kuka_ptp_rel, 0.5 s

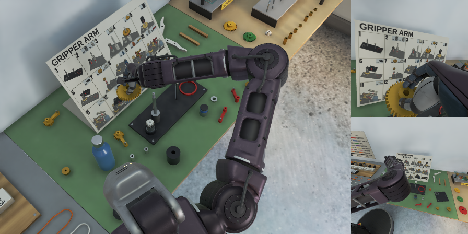R joints 119 51 -123 116 61 -52 104, 539 -147 226, 12 36 -93, 95 -32 0, 20, tips 12 22 104, 20 51 105, 6 57 105, -8 36 47, -18 35 43. Torso joints 610. Base. Camera -55 28 1022, 46 -26 -85, -50 -87 0

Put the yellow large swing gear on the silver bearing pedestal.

PTP_REL {A1 -1.51, A2 13.66, A3 -0.07, A4 -1.73, A5 7.91, A6 7.39, A7 -25.67}
GRIP(5.1)
